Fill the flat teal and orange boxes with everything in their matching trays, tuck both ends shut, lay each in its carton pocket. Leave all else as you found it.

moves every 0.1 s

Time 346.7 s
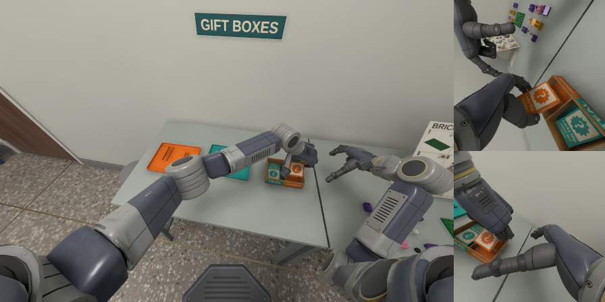C549 R599621337484597519508483598096t586477592i517605624m504607626r490538559l479538554e575629258 L572633353506589545403495523053t514487624i524419625m506419625r490457556l478458550e475588305 E500549

hold
R499499498 L499507498500499500500
L499515497
L499519497t502489499
L499519498
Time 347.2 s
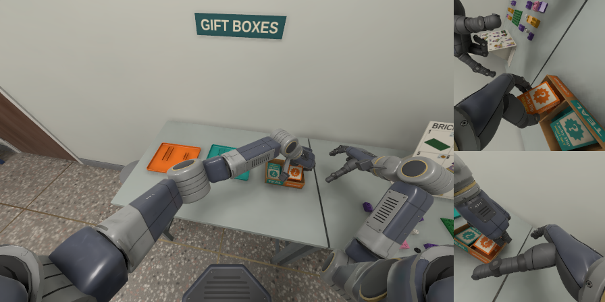C549 R599621337484597519508483598096t586477592i517605624m504607626r490538559l479538554e574629258 L572639352506589545403495522053t515487624i524419625m506419625r490457556l478458550e475590304 E500549

L499517499
L498516499
L499513499
L499509499
L499504498
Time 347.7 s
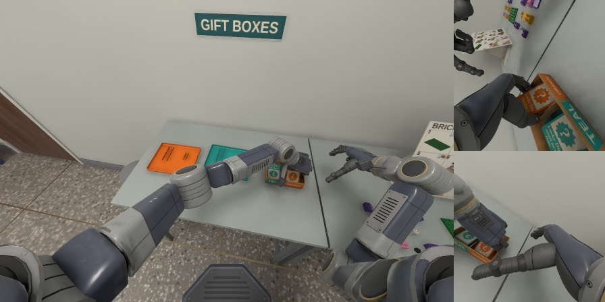C549 R599621337484597519508483598096t586477592i517605624m504607626r490538559l479538554e574629258 L572647352506589545403495522053t515487624i524419625m506419625r490457556l478458550e476593302 E500549

hold
hold
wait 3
L497499499
hold
hold
